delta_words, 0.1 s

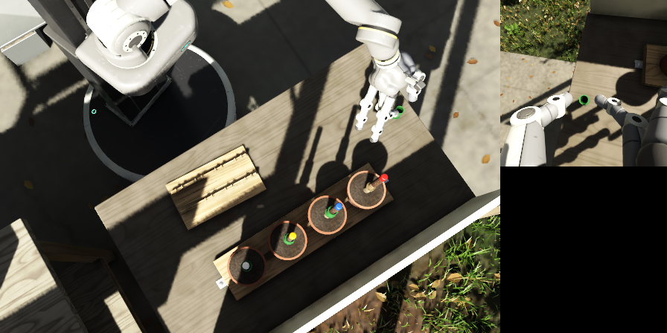R 396 1347 434, 41 84 -35, -75 10 -65, 40, tips 0 -33 175, 30 125 157, 0 30 178, -30 124 157. Base. Camera 1443, -1 98 19, 100 1 0

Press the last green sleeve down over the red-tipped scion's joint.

R right 2 down 8 away 2 tipnear 2 ccw 9 tipleft 4 open 1t500500500i500500500m500500500r500500501 B500500500
